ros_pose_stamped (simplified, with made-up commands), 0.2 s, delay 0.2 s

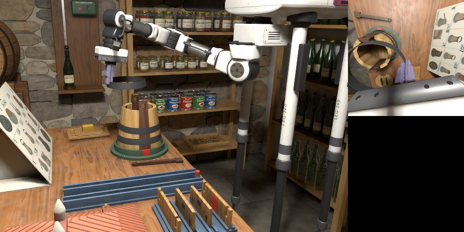R 770 -67 287, 13 2 -99, 96 24 13, 1. Base. Camera 935 1109 502, -33 -90 -29, -94 33 2
pose: {position: {x: 0.7705, y: -0.0668, z: 0.2874}, orientation: {x: 0.615, y: 0.785, z: 0.050, w: 0.045}}
gripper: {position: 0.0012}
base: {forward: 0.0000, left: 0.0000, turn_left: 0.000}

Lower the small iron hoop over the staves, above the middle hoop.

pose: {position: {x: 0.7299, y: -0.0700, z: 0.2683}, orientation: {x: 0.702, y: 0.709, z: 0.049, w: 0.048}}
gripper: {position: 0.0000}
base: {forward: 0.0001, left: 0.0001, turn_left: 0.000}
